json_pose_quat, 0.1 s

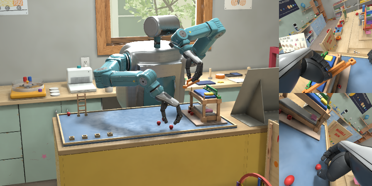R 666 -192 48, 0 0 -100, 59 80 0, 26, tips 14 26 124, 24 68 126, 6 68 125. L 547 -15 205, 11 -23 -97, -78 -63 6, 1, tips 15 -38 124, 24 -55 125, 6 -54 126. Base. Camera 2159 -974 591, -89 38 -24, 39 92 -1
{"right": {"position": [0.666, -0.192, 0.048], "rotation": [0.002, 0.313, 0.950, -0.002], "gripper": 0.026, "thumb": [0.014, 0.026, 0.124], "index": [0.024, 0.068, 0.126], "middle": [0.006, 0.068, 0.125]}, "left": {"position": [0.547, -0.015, 0.205], "rotation": [0.082, 0.896, -0.425, 0.103], "gripper": 0.001, "thumb": [0.015, -0.038, 0.124], "index": [0.024, -0.055, 0.125], "middle": [0.006, -0.054, 0.126]}, "base": [0.000, 0.000, 0.000]}

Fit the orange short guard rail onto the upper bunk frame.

{"right": {"gripper": 0.027, "thumb": [0.015, 0.026, 0.124]}, "left": {"position": [0.562, -0.007, 0.203], "rotation": [0.065, 0.951, -0.279, 0.115], "gripper": 0.000, "thumb": [0.016, -0.051, 0.120], "index": [0.022, -0.048, 0.123], "middle": [0.006, -0.048, 0.123]}}
